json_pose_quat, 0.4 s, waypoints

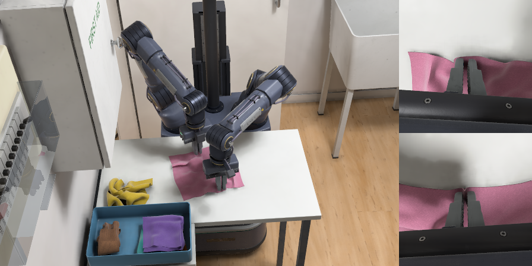R 365 -78 894, 0 0 -100, -37 93 0, 5. L 548 -3 895, 0 0 -100, 22 -98 0, 6. Base. Camera 1709 -53 2169, -75 -1 -66, 3 100 -5
{"right": {"position": [0.365, -0.078, 0.894], "rotation": [0.000, 0.190, -0.982, -0.001], "gripper": 0.005}, "left": {"position": [0.548, -0.003, 0.895], "rotation": [0.001, 0.994, 0.109, 0.001], "gripper": 0.006}, "base": [0.000, 0.000, 0.000]}

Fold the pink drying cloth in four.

{"right": {"position": [0.365, -0.078, 0.892], "gripper": 0.000}, "left": {"position": [0.548, -0.003, 0.901], "gripper": 0.014}}
